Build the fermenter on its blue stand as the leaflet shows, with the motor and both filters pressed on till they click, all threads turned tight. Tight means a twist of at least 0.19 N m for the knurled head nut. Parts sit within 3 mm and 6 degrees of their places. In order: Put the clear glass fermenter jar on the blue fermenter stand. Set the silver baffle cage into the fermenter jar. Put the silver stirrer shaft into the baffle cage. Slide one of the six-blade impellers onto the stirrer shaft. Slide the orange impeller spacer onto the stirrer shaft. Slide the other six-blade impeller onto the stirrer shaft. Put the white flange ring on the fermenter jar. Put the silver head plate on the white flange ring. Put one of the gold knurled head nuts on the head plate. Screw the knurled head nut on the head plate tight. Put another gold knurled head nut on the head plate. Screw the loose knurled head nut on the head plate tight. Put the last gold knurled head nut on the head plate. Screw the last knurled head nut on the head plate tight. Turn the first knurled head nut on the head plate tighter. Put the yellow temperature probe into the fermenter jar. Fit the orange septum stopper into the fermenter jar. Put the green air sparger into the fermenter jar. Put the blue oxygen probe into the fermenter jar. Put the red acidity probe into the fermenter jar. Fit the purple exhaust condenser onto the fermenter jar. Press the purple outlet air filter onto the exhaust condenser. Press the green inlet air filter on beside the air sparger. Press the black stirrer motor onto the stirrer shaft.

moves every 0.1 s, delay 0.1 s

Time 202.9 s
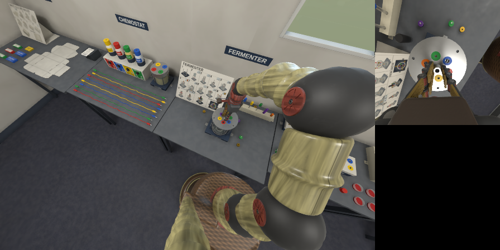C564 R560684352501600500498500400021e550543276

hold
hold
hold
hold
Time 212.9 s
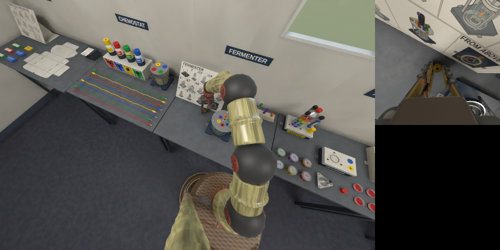C565 R533726392500600500600500509024e539584317

R513455488500472500500
R516452488500467500500
R516453487499465500500
R516454487499465500500
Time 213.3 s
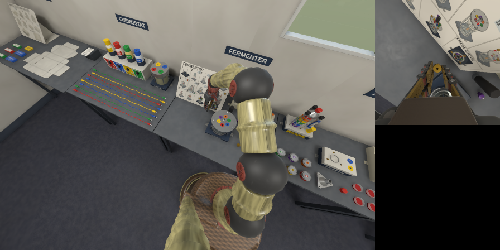C564 R539708388500600501588500547024e541571310

R517456487499466500500
R518462487499468500500
R518470486499470500500
R516479487500469500500
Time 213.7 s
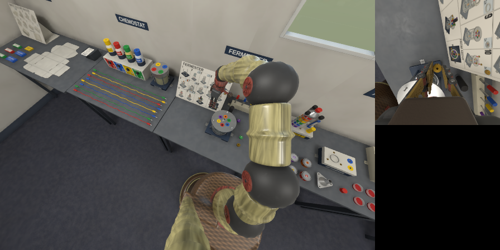C564 R545691383499600500555500583024e545559300

R513485489500467500500
R513489489500465499500
R514490489500465500500
R515491488500465500500
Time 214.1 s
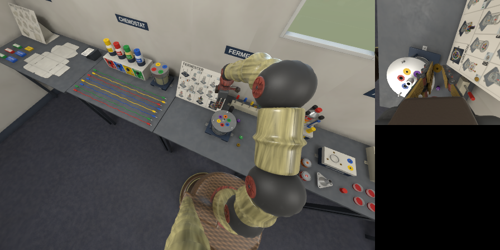C564 R551686378500600500509500600024e547554295

R515492488500465500500
R515493487500465500500
R516493487500465500500
R516493487500465500500
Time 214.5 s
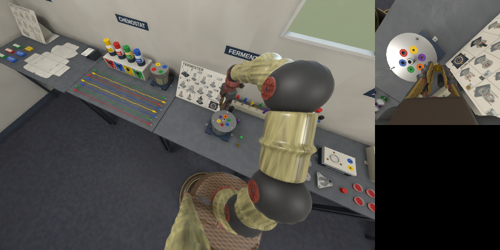C564 R557683374500600500459500591024e550551290

R516493487499465500500
R516494486499465500500
R515495487500467500500
R512500490500475500500
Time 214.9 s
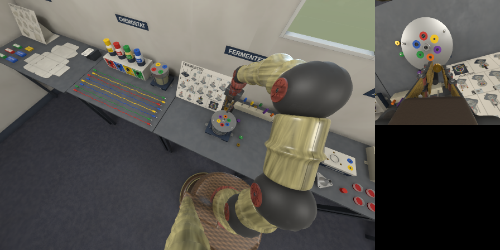C564 R564681369500600499419500559024e552549287

R508505493500484500500
R503509496500492500500
R501509498
R500505499
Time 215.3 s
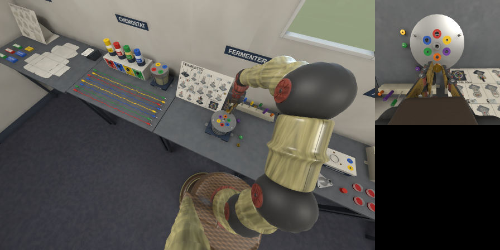C564 R566685366500600499409500541024e554549286

hold
hold
R501497498
hold
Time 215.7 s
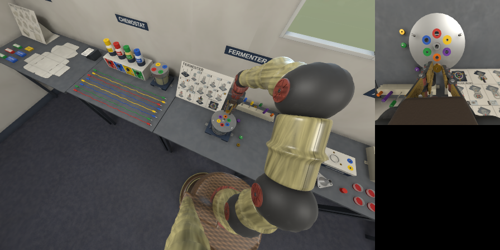C564 R566686366500600500409500541024e554549287

hold
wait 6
R501499500
hold
R502499501
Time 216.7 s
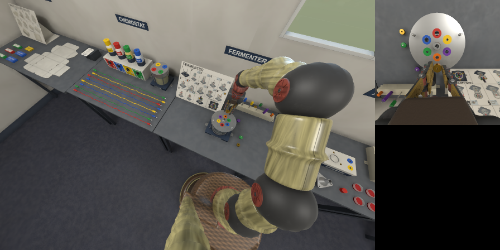C564 R567686367500600500409500541024e554549287

R502498502
R502499502
R502499502499500500500
R503500502
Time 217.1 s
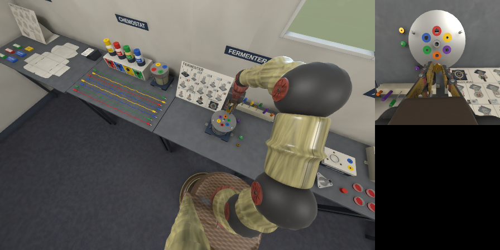C564 R567686368500600499409501541024e554550288

R503500502
R502500501
R501500500
R500501499
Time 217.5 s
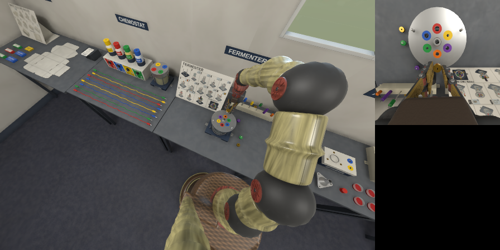C564 R568687369500600499409501541024e555551289

R500503498
R500504498
R500505498
R500503498
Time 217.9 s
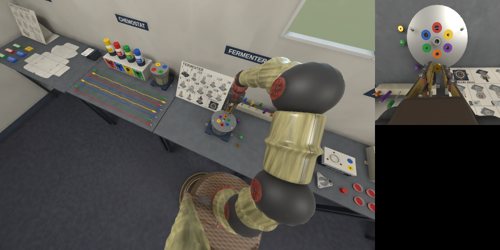C564 R568689369500600499409501541024e555552290

R500503498
R500504498
R500503498
R500502498
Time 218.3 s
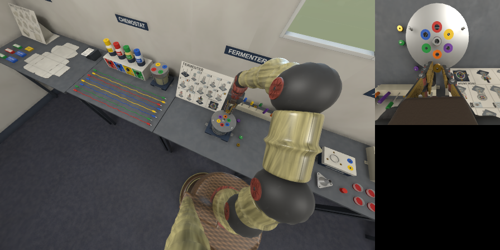C564 R568690369500600499409501541024e555553291

hold
hold
R500502498500523500500
R500502498500546499500
R500502498500556499500
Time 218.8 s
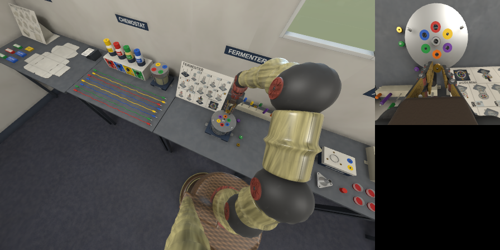C564 R568690370500600499414501552024e555553292

R500502498500556499500
R499502498500557499500
R499502498500557499500
R499502499500557499500
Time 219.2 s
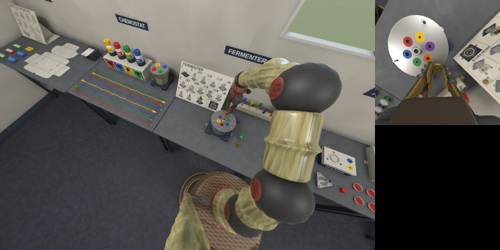C564 R568690370500600499479501598024e555553292

R499502499500557500500
R499502499500557500500
R499502500500557500500
R499502500501557499500
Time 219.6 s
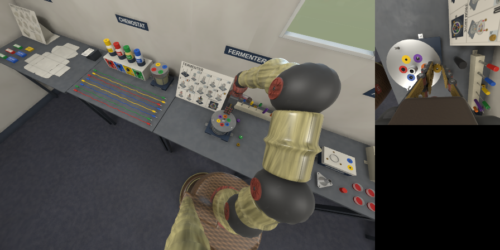C564 R568690370500600498558501581024e555553292

R499502500501557499500
R499502500501557500500
R500502500501557500500
R500502501501557499500
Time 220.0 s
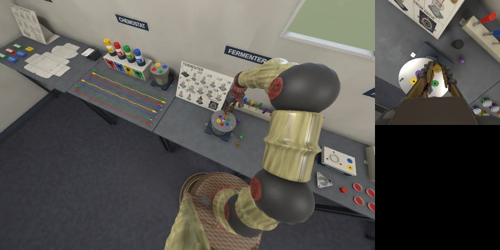C564 R568690370500600498599500512024e555553292

R500502501501557499500
R500502501501557499500
R501502501501557499500
R501502501501557499500
